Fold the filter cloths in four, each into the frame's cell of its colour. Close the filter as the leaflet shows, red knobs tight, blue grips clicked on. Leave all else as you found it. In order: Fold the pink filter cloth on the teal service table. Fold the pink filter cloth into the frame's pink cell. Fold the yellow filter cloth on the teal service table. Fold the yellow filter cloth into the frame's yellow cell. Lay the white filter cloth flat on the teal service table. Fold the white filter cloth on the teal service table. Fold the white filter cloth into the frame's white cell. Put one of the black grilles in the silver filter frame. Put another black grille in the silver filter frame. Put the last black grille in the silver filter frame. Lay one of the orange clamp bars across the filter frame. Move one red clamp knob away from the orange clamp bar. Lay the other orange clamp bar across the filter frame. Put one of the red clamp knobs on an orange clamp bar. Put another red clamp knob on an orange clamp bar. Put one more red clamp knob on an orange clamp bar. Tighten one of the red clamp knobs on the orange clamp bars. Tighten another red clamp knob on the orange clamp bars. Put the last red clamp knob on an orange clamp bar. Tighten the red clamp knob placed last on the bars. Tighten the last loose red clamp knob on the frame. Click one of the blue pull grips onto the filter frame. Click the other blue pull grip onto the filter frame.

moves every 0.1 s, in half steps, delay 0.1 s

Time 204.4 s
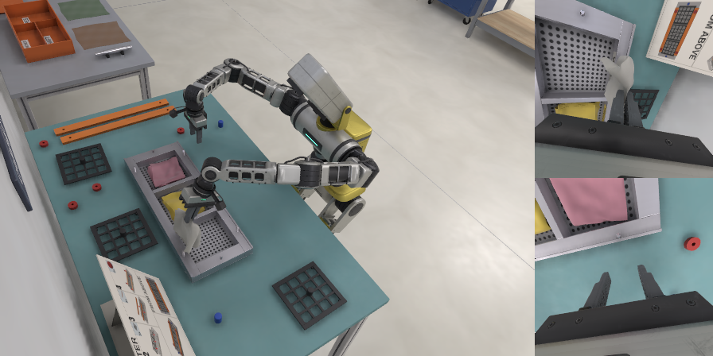C546 R454792573500600500445500583048e486748637 L461779457463590476425456451003e553730472

L475514483492500512500
L478520487493500510500
L487526494496500509500
L500526500496500507500
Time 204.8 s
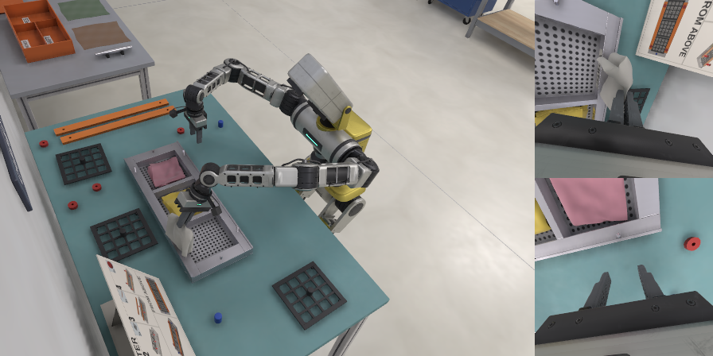C546 R454791573500600500445500583048e486748637 L456783453457586471428448453003e552732472

L511524505
L516524508499500502500e515500479
L517524511499500502500e515504474
L517522511499500502500
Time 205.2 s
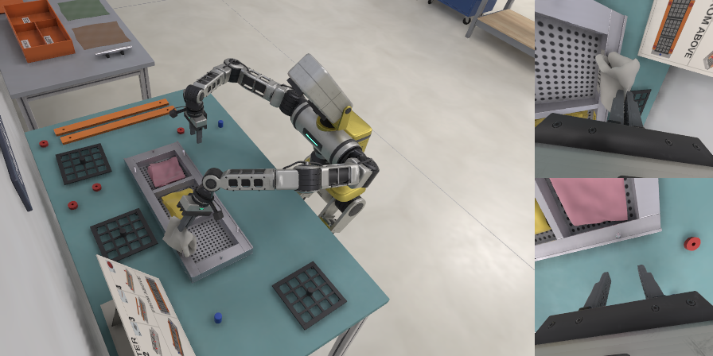C546 R454792573500600500445500583048e486748637 L458788455454584470430446454003e555732467

L520518514499500502500
L522516513499500502500
L524516514499500502500e517492484
L522516513498500504500e516500481
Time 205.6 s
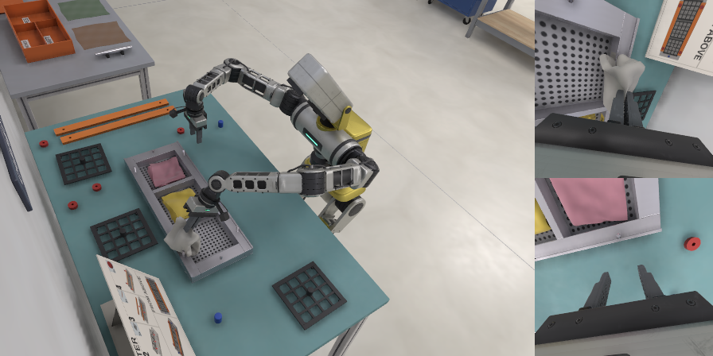C546 R454792573500600500445500583048e486748637 L462792458453583469431444454003e558730464

L521518515e514500485
L520518514499500502500
L521518513497500501500
L521520513497500501500
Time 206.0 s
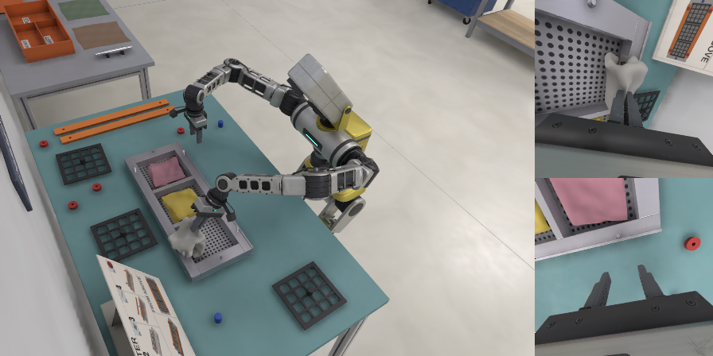C546 R454792573500600500445500583048e486748637 L467796461451582469432442455003e561729462

L521520513499500502500e508504488
L520520514499500502500e508512484
L520520514499500502500e507510486
L519520512499500502500
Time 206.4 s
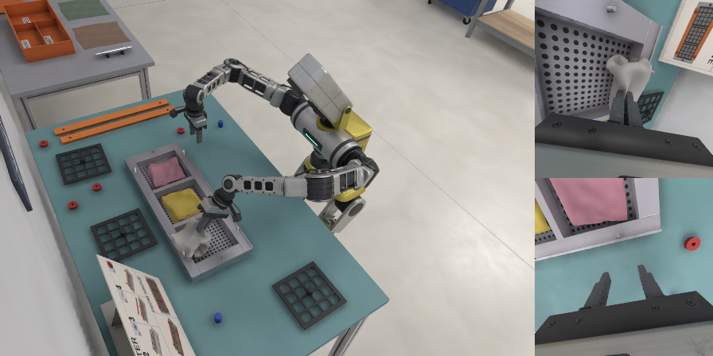C546 R454791573500600500445500583048e486748637 L472800464450580467433441456003e563730459

L519520512499500502500
L521520513
L521518513
L521520513499500502500e505512489
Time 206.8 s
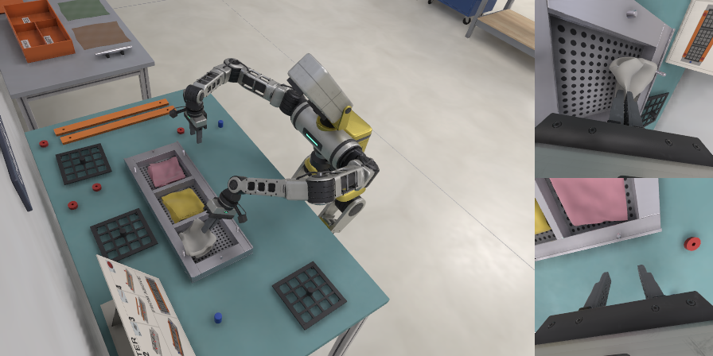C546 R454792573500600500445500583048e486748637 L476804466450580467433440456003e564730458

L520520514e508518484
L520520514e506514487
L521520513e504510493
L521520513
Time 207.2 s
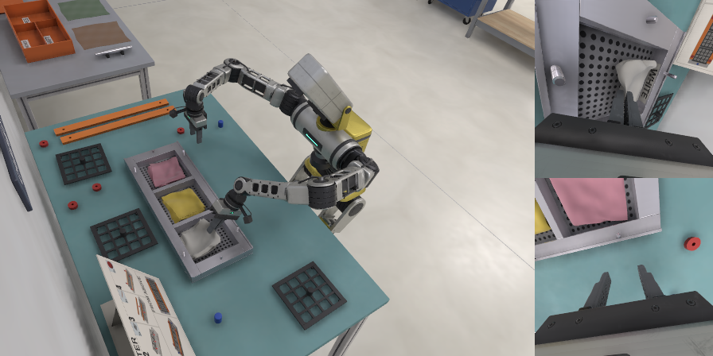C546 R454792573500600500445500583048e486748637 L480809469449579467434439456003e565733456

L515516510
L510508507499500502500
L504504504
L502502501
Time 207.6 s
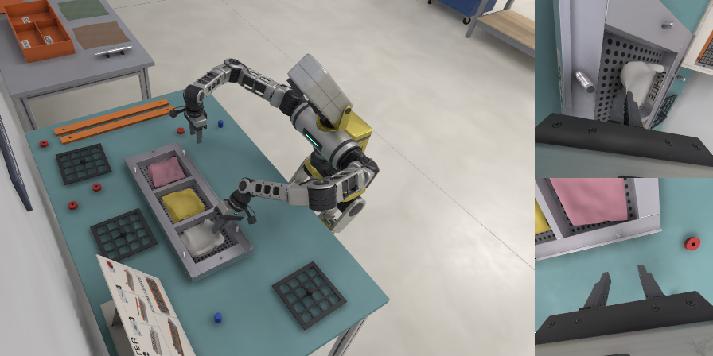C546 R454791573500600500445500583048e486748637 L483811471448579466434438457003e565734455

hold
hold
hold
L503500504
L505500507499500502500
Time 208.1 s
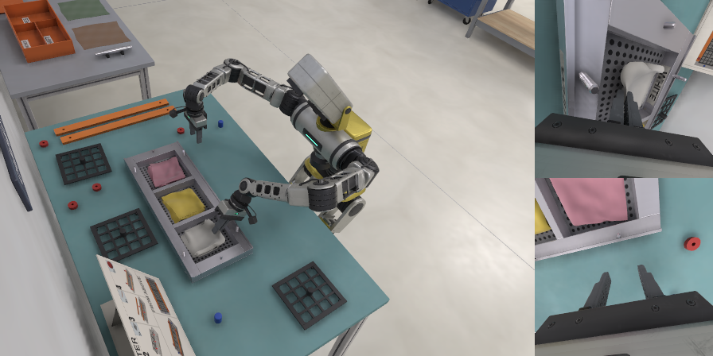C546 R454792573500600500445500583048e486748637 L483812471448579466434438457003e565734455

L505500507
L506500505497500501506
hold
L501498503501500498509
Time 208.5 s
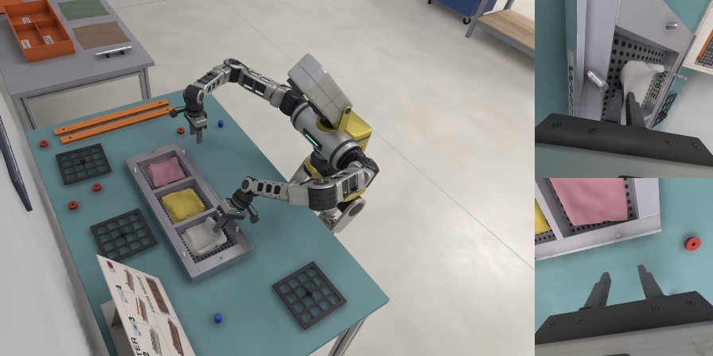C546 R454792573500600500445500583048e486748637 L485812473448578465435437458009e565734455

L498498499
L498496499
L504492504502500496500
L510486507502500496503
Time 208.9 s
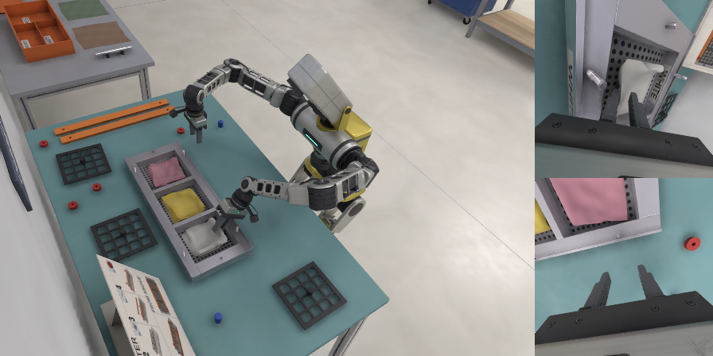C546 R454792573500600500445500583048e486748637 L485811473449579466434439457018e565733456

L512482508502500496500
L510480507504500497500
L510480507504500496500
L510480507503500495500
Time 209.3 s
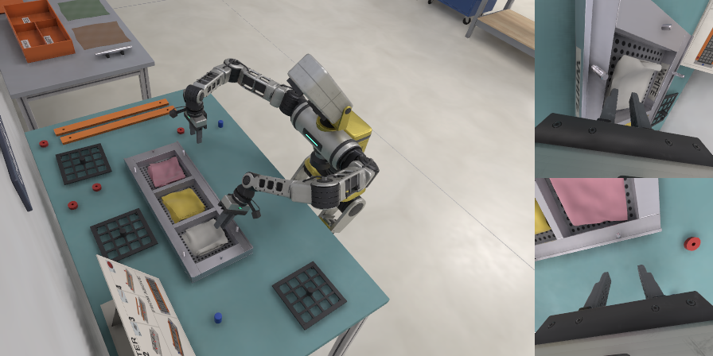C546 R454792573500600500445500583048e486748637 L487806475451581468432442455021e567730455

L510480507503500495500
L510482507503500495500
L509480504503500495500
L507478504503500495503
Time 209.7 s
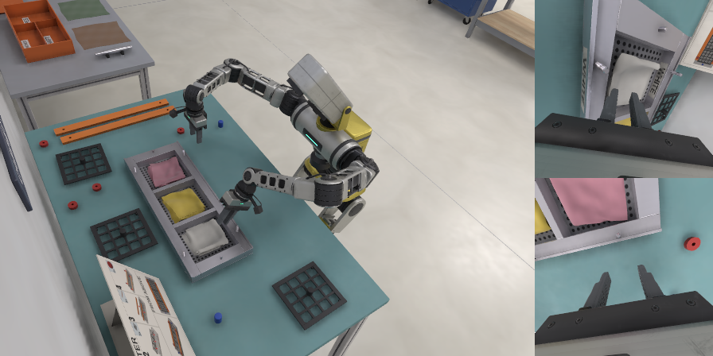C546 R454792573500600500445500583048e486748637 L489802476454584470430445454021e569728455

L506478505504500496500
L506482505504500496500
L505488503
hold
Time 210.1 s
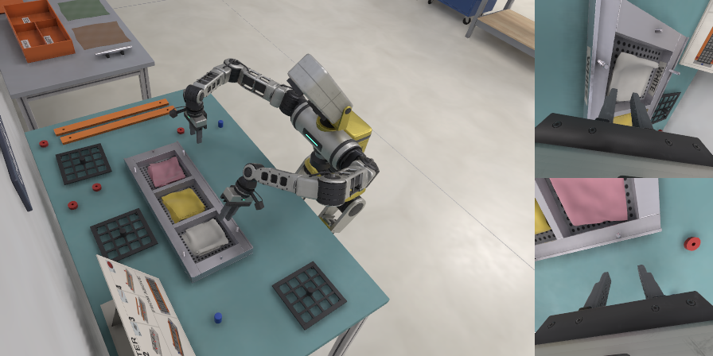C546 R454792573500600500445500583048e486748637 L491798477457586472428448453024e571726455

L500500500
hold
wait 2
L515492492502500492503e509488500
L534484481505498482505
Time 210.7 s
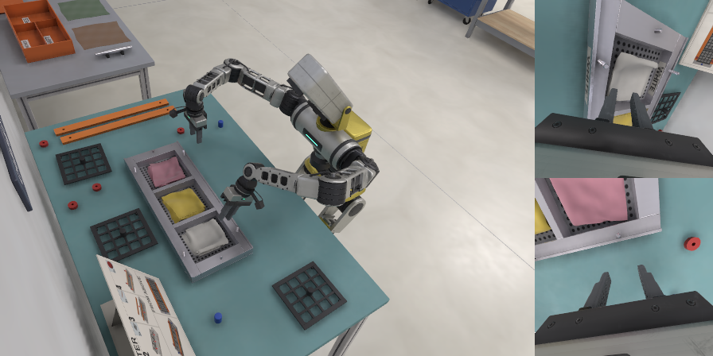C546 R454792573500600500445500583048e486748637 L492798476459587472427450453024e572725455

L550476471506496474500
L562474466507496468509
L567474464506498465500
L568478463506498465511
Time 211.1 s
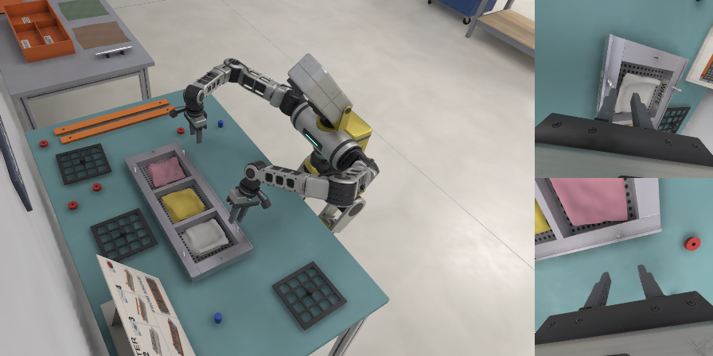C546 R454792573500600500445500583048e486748637 L504792469479595476419469449033e578723452

L567482460508496466500
L566484457507496468503
L566488457507496468500
L567494455507496472500
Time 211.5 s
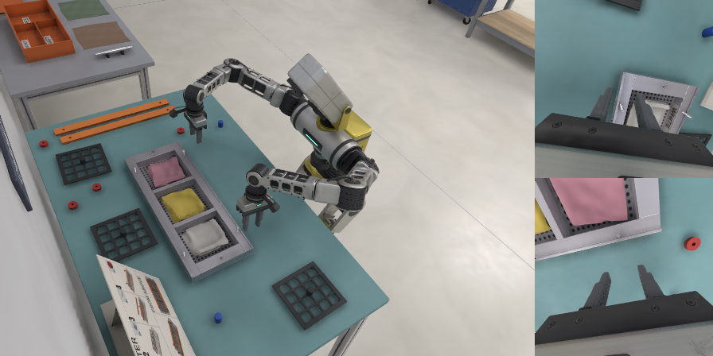C546 R454792573500600500445500583048e486748637 L519789461503598481416493446040e585724448

L564500454505498485500e546504480
L561502450506500496503e564506474
L559502449507500504500
L559504449507500504500
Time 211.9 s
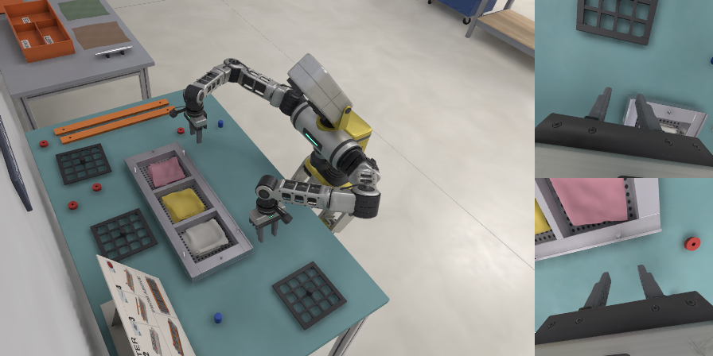C546 R454791573500600500445500583048e486748637 L532789450508599487416500445043e598726443

L560506447507500504500
L558506446507500504503
L559510445506500505500
L560512443506500505500
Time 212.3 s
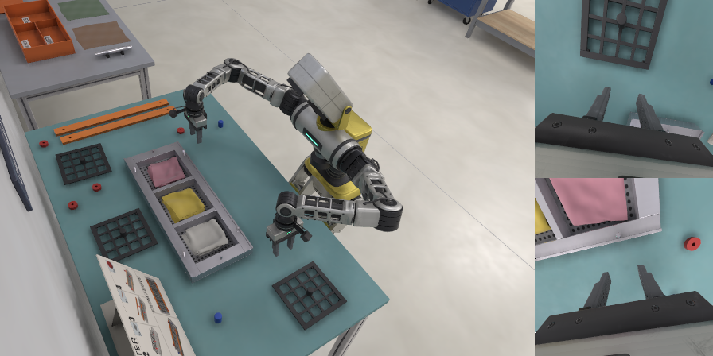C546 R454792573500600500445500583048e486748637 L545791438505600492416500446046e614733438

L561516441505500503500
L562518439505500503503
L561520437507500504500
L558522437507498504500
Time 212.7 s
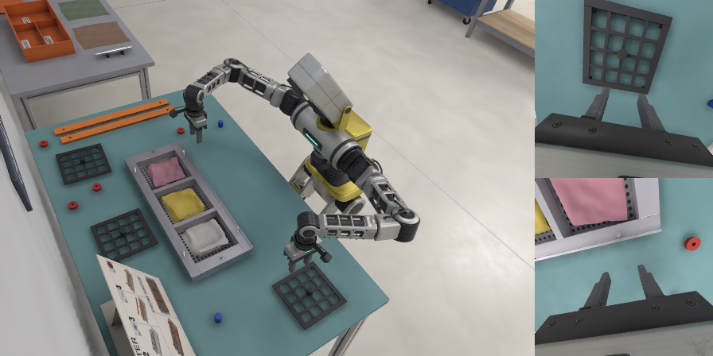C546 R454792573500600500445500583048e486748637 L558794425501600497416500446049e629742438

L546522454505498503500
L530516468
L514506485500500500500
hold
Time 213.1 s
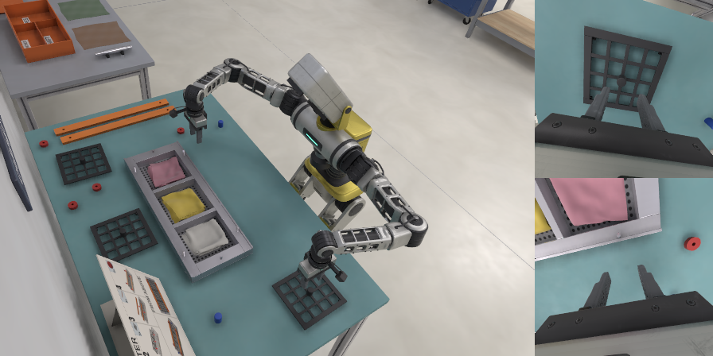C546 R454791573500600500445500583048e486748637 L566798418500600500416500445049e635747439

L500500500
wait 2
L500510500
L502520501500498500495
L504530502
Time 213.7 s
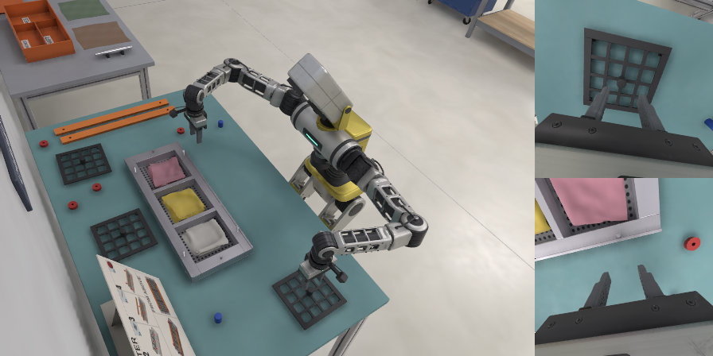C546 R454792573500600500445500583048e486748637 L566799418500600500417500445049e635747439

L505536503500498500496
L504538502500498500500
L503538499500496500500
L501538498
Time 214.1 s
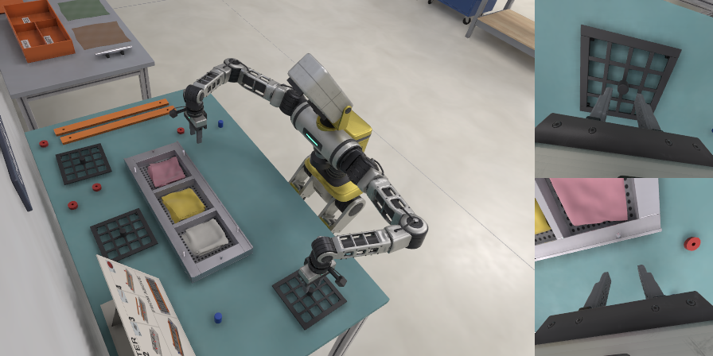C546 R454791573500600500445500583048e486748637 L567807418500600500418500443040e636750439

L500538500
L500530500
L500520500
hold
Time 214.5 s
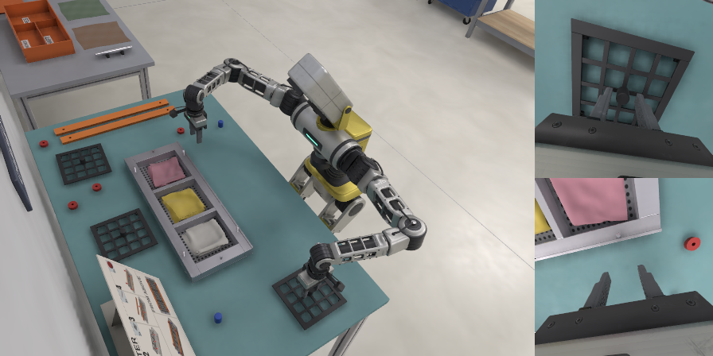C546 R454792573500600500445500583048e486748637 L567814418500600500418500443040e635751438

hold
hold
L500500500500500500484
hold
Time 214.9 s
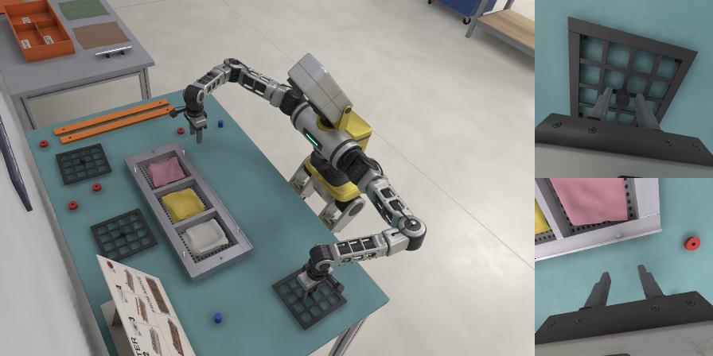C546 R454792573500600500445500583048e486748637 L567814418500600500418500443039e635751438

hold
hold
L500500500500500500476
hold
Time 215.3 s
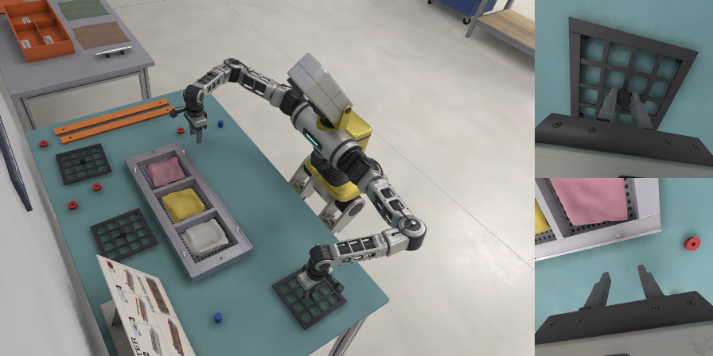C546 R454792573500600500445500583048e486748637 L567815418500600500418500443021e635751438

hold
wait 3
L500492500
L500482500
L500474500
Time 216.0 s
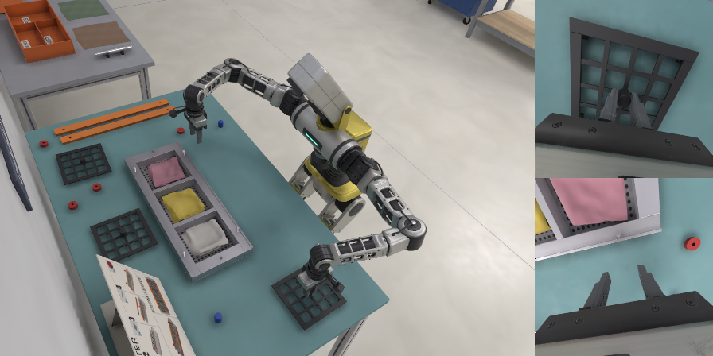C546 R454792573500600500445500583048e486748637 L567813418500600500418500443021e635751438

L500468500
L500466500
L500468500
L500476500
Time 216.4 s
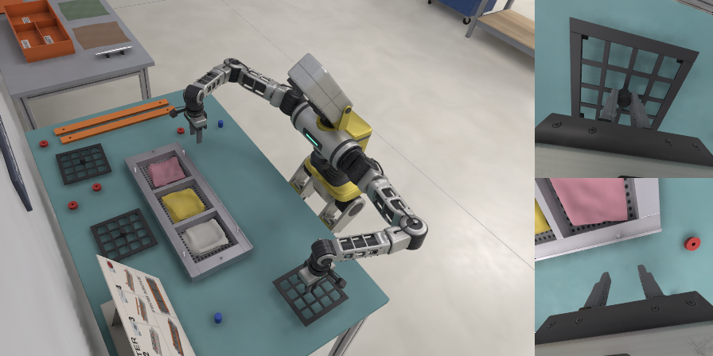C546 R454792573500600500445500583048e486748637 L567806418500600500418500443021e636750439

L500482500
hold
hold
hold
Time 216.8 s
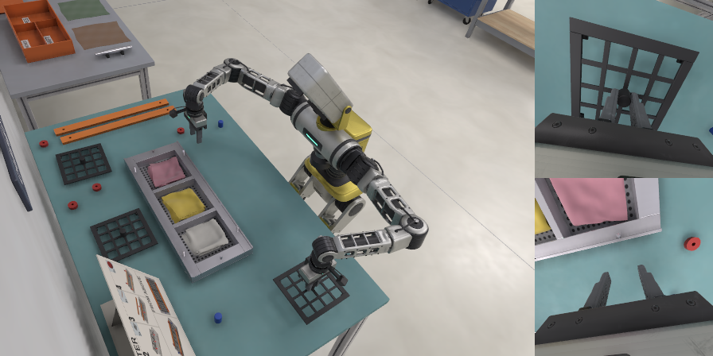C546 R454792573500600500445500583048e486748637 L567804418500600500418500443021e636750439

hold
L486484506
L470466512
L455450518
L446448522
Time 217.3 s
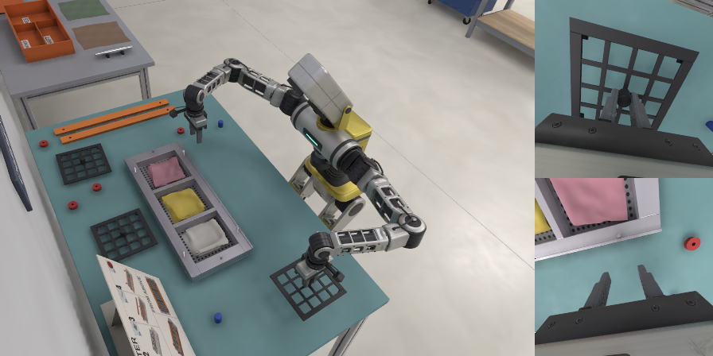C546 R454792573500600500445500583048e486748637 L561798420500600500418500443021e631746438

L442464527
L438482529
L436494530
L433496531
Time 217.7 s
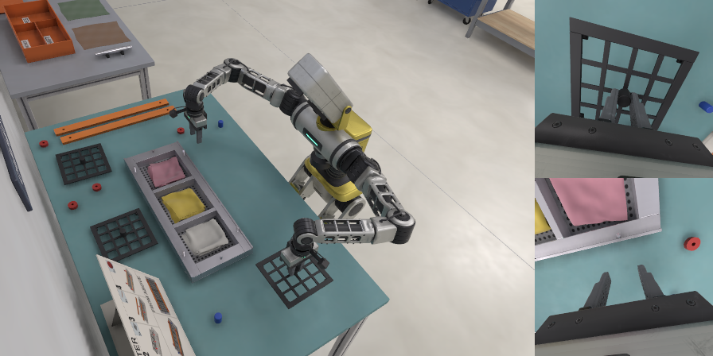C546 R454791573500600500445500583048e486748637 L548792426500600500418500443021e619740437

L433498531500502500500
L429498534
L428498536
L428500536
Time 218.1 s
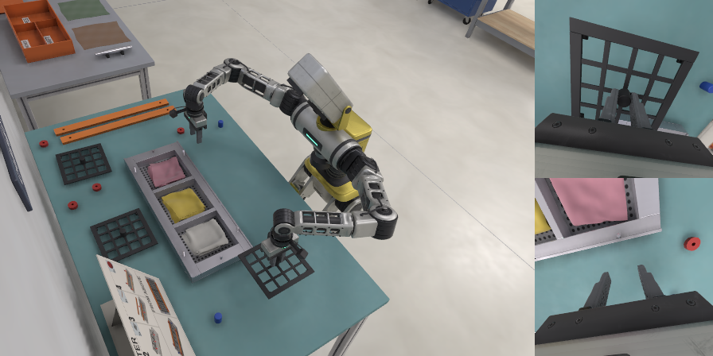C546 R454792573500600500445500583048e486748637 L533792434501600500418501443021e604737437

L426498537501502503500e431484517
L426498537
L425498538
L427500539
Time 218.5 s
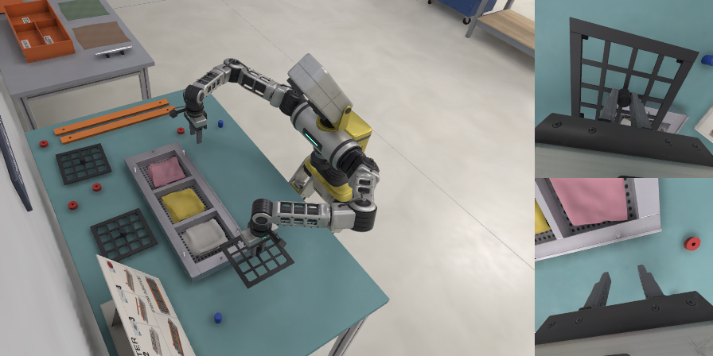C546 R454792573500600500445500583048e486748637 L516792442500600500417500444021e589734442

L427500539
L427498539500502500500
L427498542
L427500542
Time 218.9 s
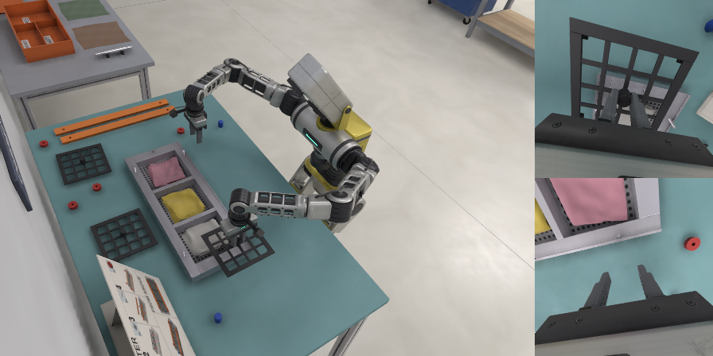C546 R454791573500600500445500583048e486748637 L501792450501600501417501445021e572735449

L430500541
L430500541499502502500
L428502545
L428510549
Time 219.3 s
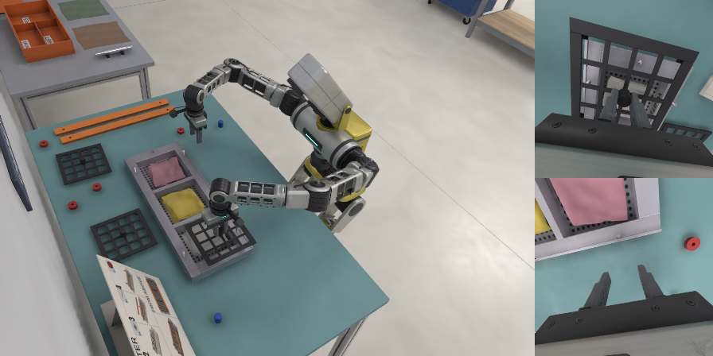C546 R454791573500600500445500583048e486748637 L485792460500600501416501445021e557738461

L442522540
L462534526
L481538511
L495536502
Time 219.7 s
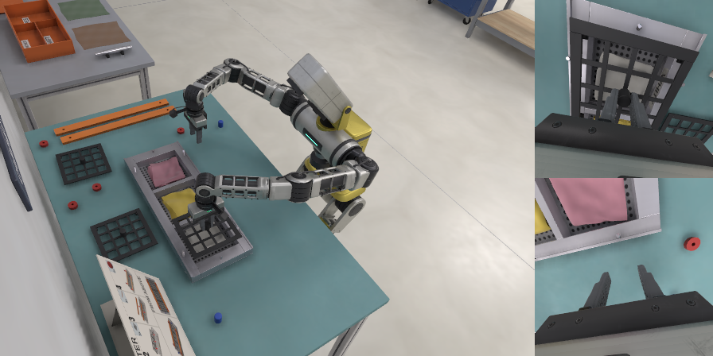C546 R454792573500600500445500583048e486748637 L476799466500600500416500445021e548745472

L498520499
hold
L500500500
hold
hold
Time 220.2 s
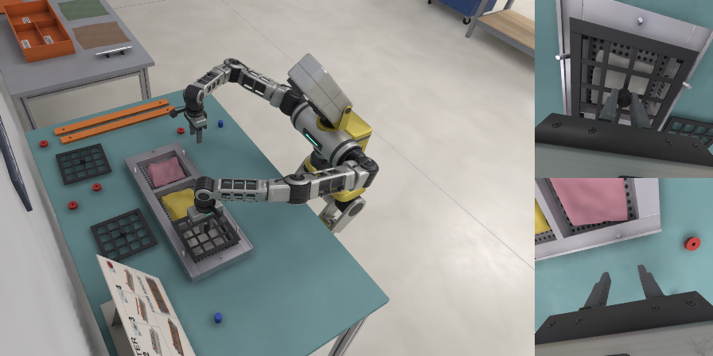C546 R454792573500600500445500583048e486748637 L476802466500600500416500445021e548746471

hold
L502504501
L502510501
L502514501
L502514501
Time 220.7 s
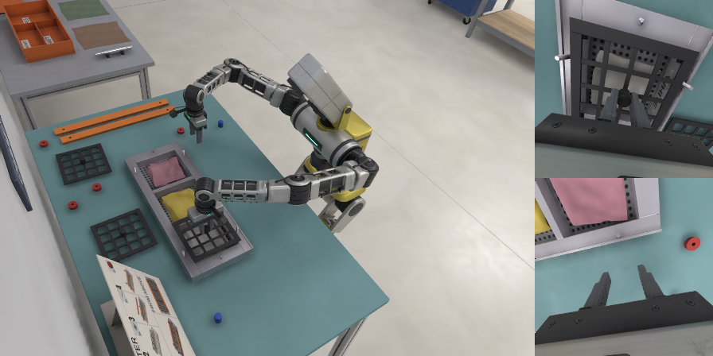C546 R454792573500600500445500583048e486748637 L476803466500600500416500445021e548747470

L500510500
L500508500
L500508500
L500510500
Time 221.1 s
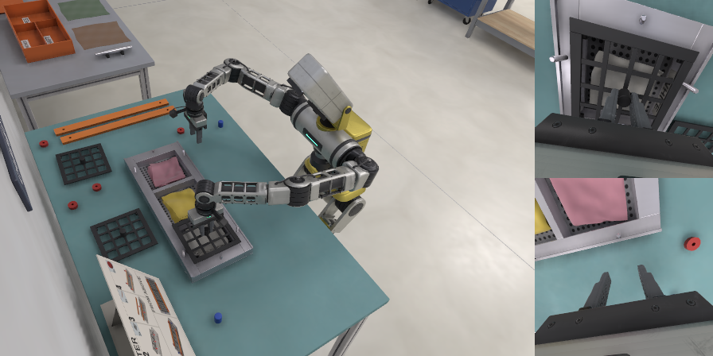C546 R454792573500600500445500583048e486748637 L476805466500600500416500445021e548748470

L500510500
L500508500
L500508500
L500508500
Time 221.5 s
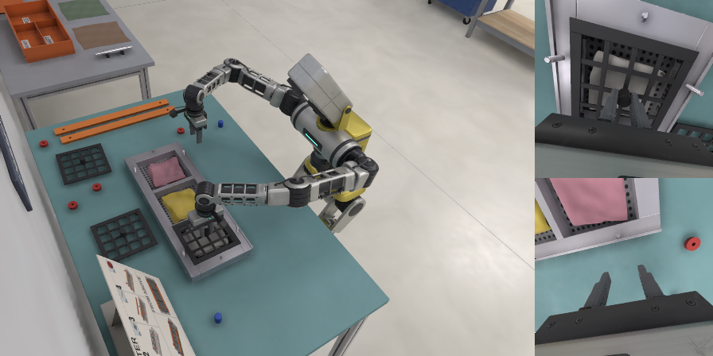C546 R454792573500600500445500583048e486748637 L476807466500600500416500445021e548748470

hold
hold
L500506500500500500509
L500506500500500500519
L500504500
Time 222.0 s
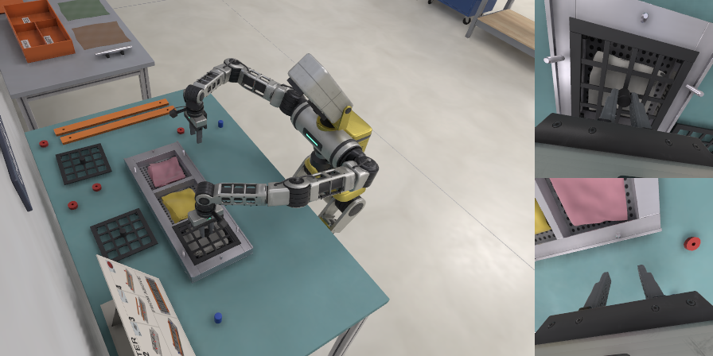C546 R454792573500600500445500583048e486748637 L476808466500600500416500445035e548749470

L500494500500500500504
L504472502
L507452504500500500506
L516440504
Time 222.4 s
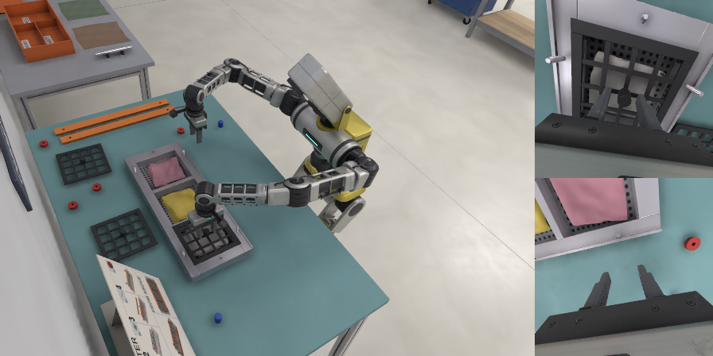C546 R454792573500600500445500583048e486748637 L477804466500600500416500445050e549746469

L522442505e522456482
L530456508e530458477
L534472508
L542480510
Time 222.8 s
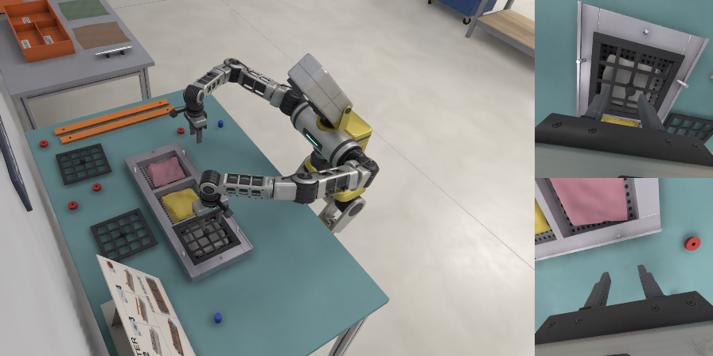C546 R454792573500600500445500583048e486748637 L482793468500600500416500445050e555737464

L547482513
L555484514
L563486516
L572488518
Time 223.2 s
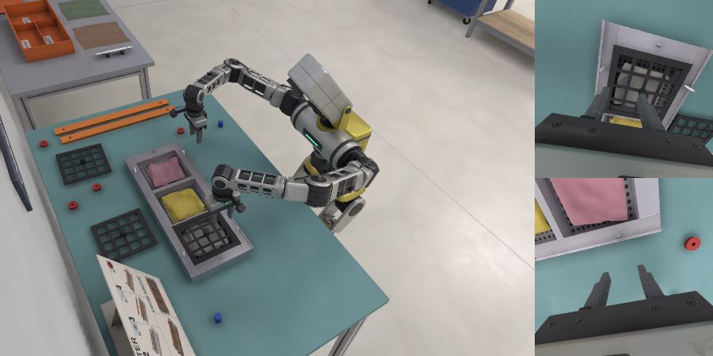C546 R454792573500600500445500583048e486748637 L493790470500600500416500445050e566732456

L578490519
L584492520
L590492521e569478470
L597492524
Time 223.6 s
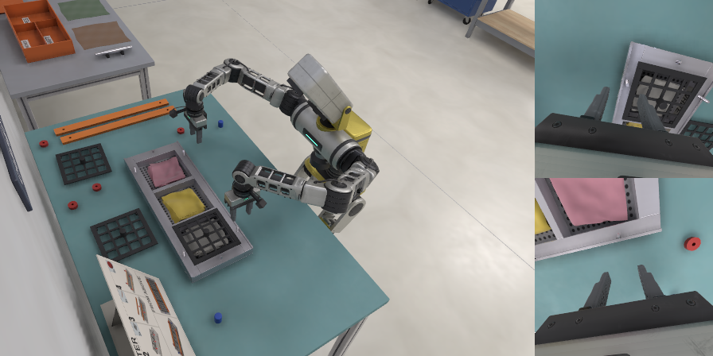C546 R454792573500600500445500583048e486748637 L510788475500600500416499445050e580727448

L600494523
L586498521
L570498517
L560498514
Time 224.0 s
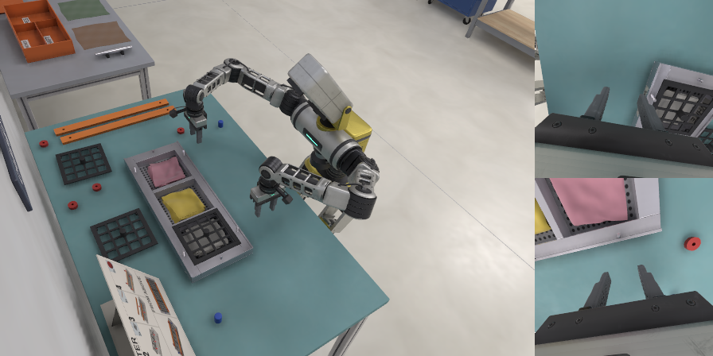C546 R454791573500600500445500583048e486748637 L530787479500600500416500445050e594726444

L558498514e545496491
L556500513
L550500512
L530500508
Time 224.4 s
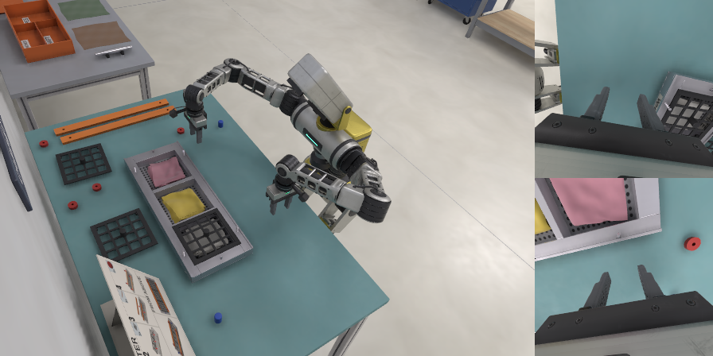C546 R454791573500600500445500583048e486748637 L542786482500600500416500445050e603726442

hold
L500500500500500500500
hold
B498500500
